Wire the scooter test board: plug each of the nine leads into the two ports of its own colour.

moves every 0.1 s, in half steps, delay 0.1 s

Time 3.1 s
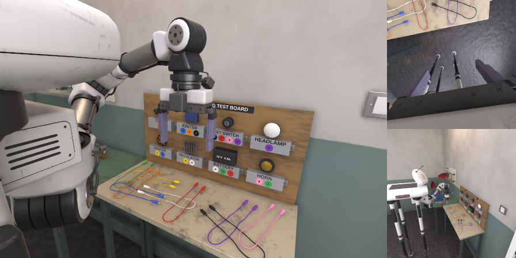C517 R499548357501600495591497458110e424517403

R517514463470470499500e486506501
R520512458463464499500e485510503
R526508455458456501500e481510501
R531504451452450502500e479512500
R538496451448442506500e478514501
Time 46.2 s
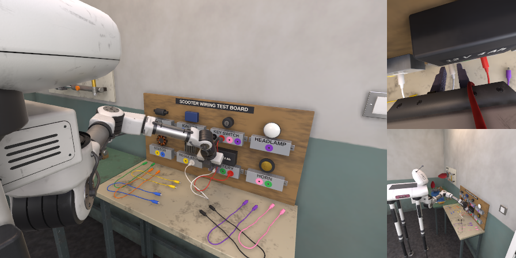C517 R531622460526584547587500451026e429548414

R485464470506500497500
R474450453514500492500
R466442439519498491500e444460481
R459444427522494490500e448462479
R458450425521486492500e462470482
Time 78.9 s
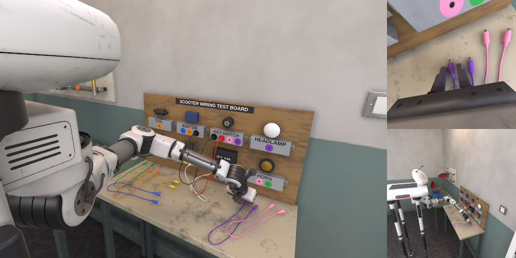C517 R563644428537582544577500436022e455566415

hold
hold
hold
R492482490e492482502
R483462478e486466504
R477436468
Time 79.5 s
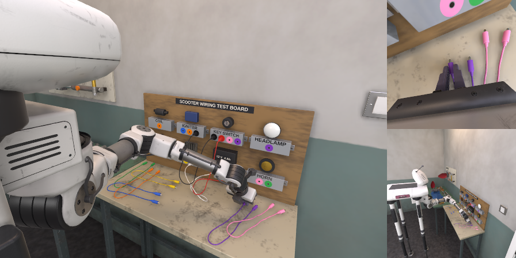C517 R562641427537582544577500436011e454562415

R474418462
R474406462500496500500e477444500
R475402464499494502500e483438497
R472400472499492502500e482438494
R469400482499492502500e475438492
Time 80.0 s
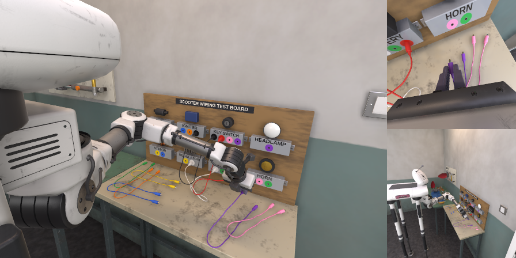C517 R556620418536582545579499438011e449551415

R467398492500492500500e471442490
R464396502500492500500e465446489
R463400511499492502500e461446487
R466406519499492502500e464452486
R474418529500494500500e469462486
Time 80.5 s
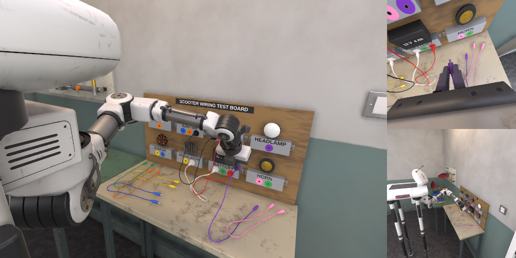C517 R545589418531582547584500445011e438533412

R480430537500494500500e480490495
R492446549500494500500e493516505
R504460560500494500500e506514506
R518478568e517506503
R524490570500496500500
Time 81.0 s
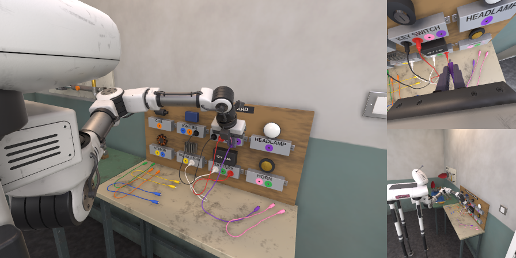C517 R543575429529583548586500450011e436533412

R524498558
R517500542
R510502522
R506502510
R502500504
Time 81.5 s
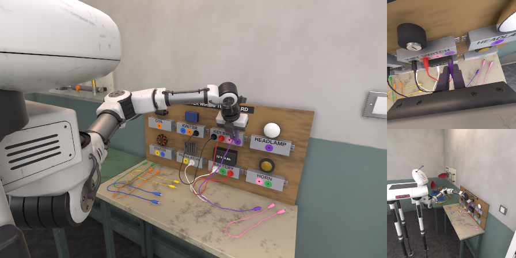C517 R548574443527583549587500451011e441535412

hold
hold
R500500500
R500502500
R501510503502498501500
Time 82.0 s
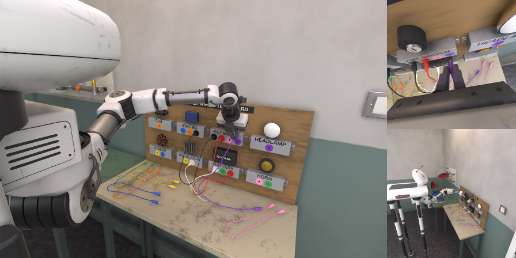C517 R548574443528583549587500451011e441535412

R504522505
R507530509e503508502
R506532510501500498500
R506522513
R508510514
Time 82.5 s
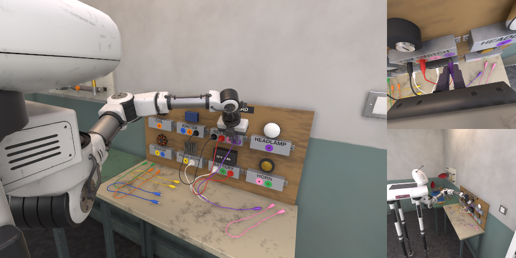C517 R549580445527582550588500452011e442538413

R508504514
R507500516
R509500517
R509500517
R509498519
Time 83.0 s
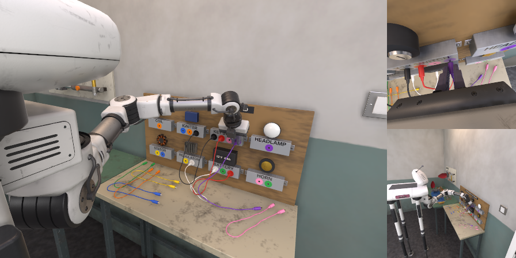C517 R551581449527583550588500452011e445539413

R512498523
R509498519
hold
hold
R503498506504498498500
R498500499503498499500
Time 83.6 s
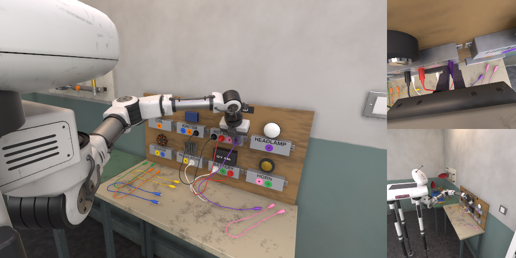C517 R552581450526584549588501452011e446540413

hold
R498498499500500500500
hold
hold
R498500499500500500515
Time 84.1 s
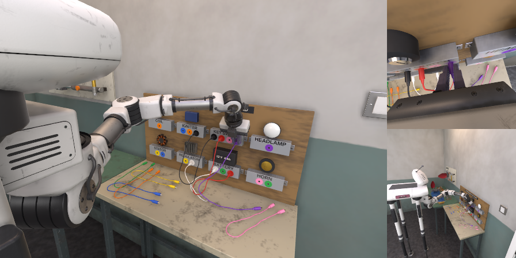C517 R552581450526583549588501452011e446539414

hold
hold
hold
hold
hold
R498490492e498484496
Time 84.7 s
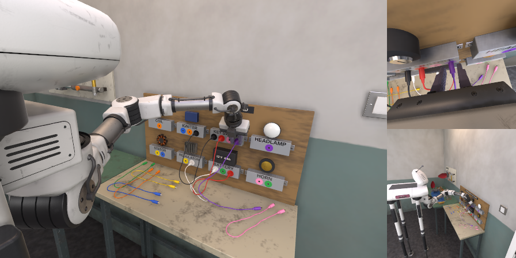C517 R551581450526583549588501452026e446540414

R491474481
R481464461
R470466436500502500500
R462478418500512500500e452484495
R459498409500524500500e440492495
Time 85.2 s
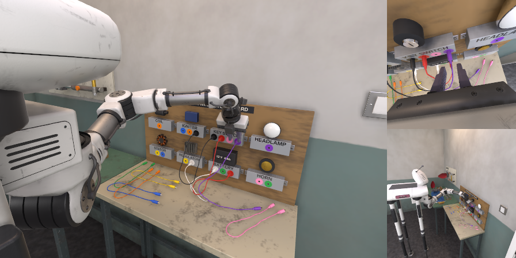C517 R545574436528583548586501449026e438534412

R465518410500530500500e441506498
R475530420500528500500e456516500
R491540432500526500500e476520502
R506550446499526502500
R523562458499526502500
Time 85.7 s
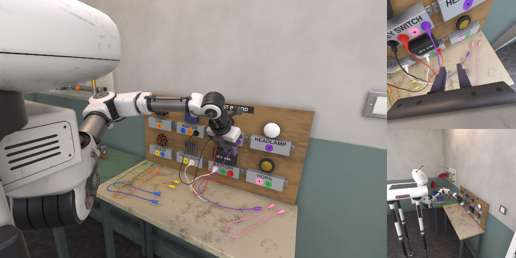C517 R540580417539582541572501431026e428536412

R538574467500528500500
R547584474501532498500e522552513
R553588480501534498500e526552511
R554590487500534500500e532556509
R555592497500534500500e525560508
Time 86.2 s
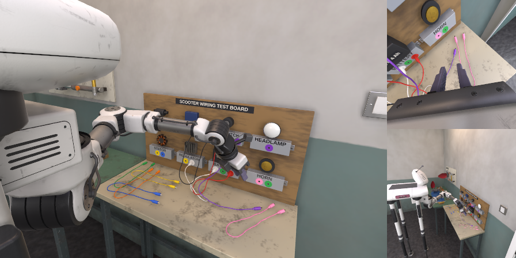C517 R552602409549582529549501413026e434549415

R552590510499534497500e523556504
R550590525499534497500
R546584536501530498500
R543582541501520498500e532548498
R537566540e530536497
